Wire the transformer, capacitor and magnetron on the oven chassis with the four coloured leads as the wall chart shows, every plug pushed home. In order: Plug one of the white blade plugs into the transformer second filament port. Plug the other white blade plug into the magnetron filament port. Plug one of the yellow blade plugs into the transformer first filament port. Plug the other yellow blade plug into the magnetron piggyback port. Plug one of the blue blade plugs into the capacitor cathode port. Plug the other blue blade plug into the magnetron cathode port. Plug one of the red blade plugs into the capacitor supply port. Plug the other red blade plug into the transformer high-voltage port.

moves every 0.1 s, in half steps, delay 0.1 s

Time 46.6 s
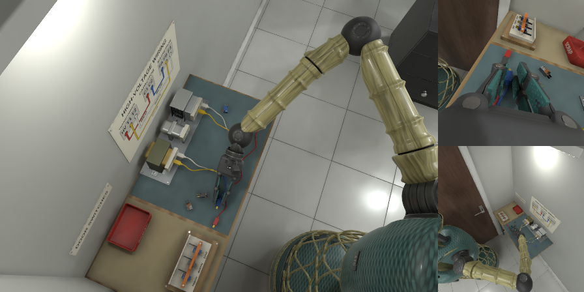C568 R505800320472550418405501532019e608709424

hold
R500502500500500500500
hold
hold
R500502500500500500481
hold
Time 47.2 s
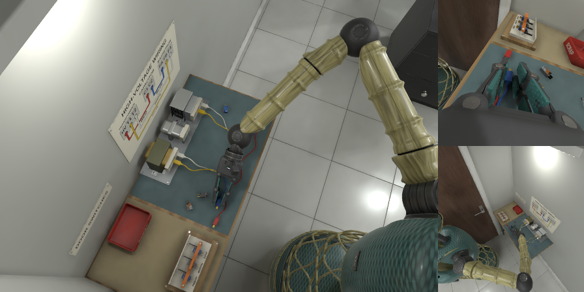C568 R505801319473549418405500532015e608711425

hold
hold
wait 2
R501480509503504499500e515480501
R505454521505510498500e533458502
R509430531507516498500e552440503
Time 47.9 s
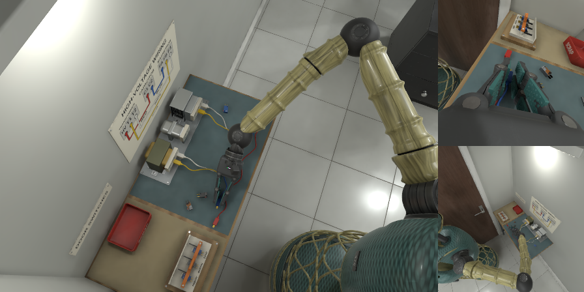C568 R505798321471550419406501534013e611707425

R510420536507522498500e562432500
R501422541506528496500e560422493
R494428543506534496500
R491432546506540496500
R486438546504544495500
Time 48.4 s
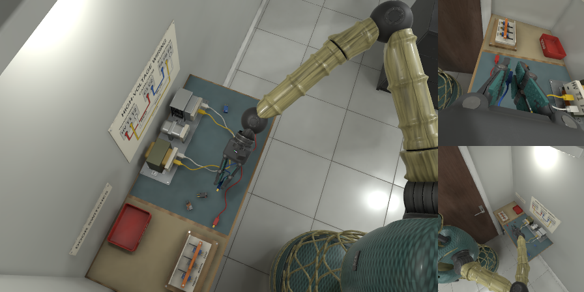C568 R505779331455555430416500554013e624691424

R481442549504548495500
R480448552504554495500
R478456558504558495500
R478472562503562497500
R477492564502562501500
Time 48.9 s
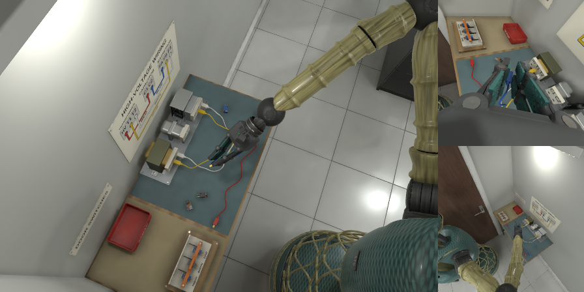C568 R501764346430559459450501587013e632663411

R477516564501562503500e458448447
R477534566500562504500e439470457
R478550562500560506500e425498473
R481564561502558507500e411520485
R474572561503554508500
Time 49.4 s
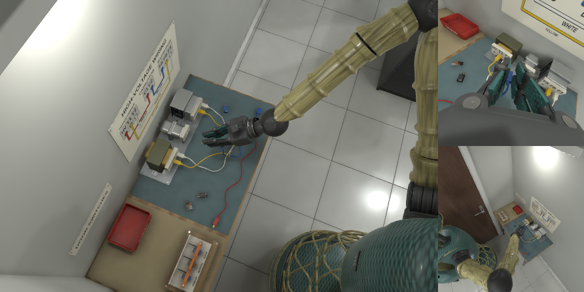C568 R495770365417556508510501600013e617653398

R468576556503548508500
R466568538502530505500
R468556522503512503500
R479536511501504503500e461532502
R488520504e479516498
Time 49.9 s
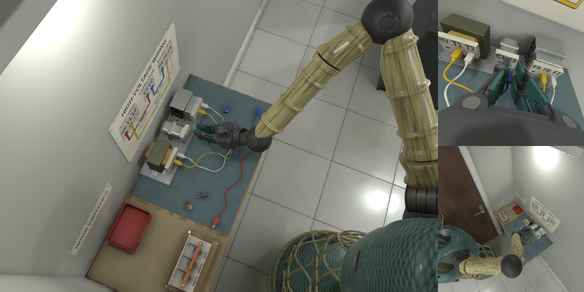C568 R487786377420551532538500593013e600664399

Re492506499
hold
hold
hold
hold
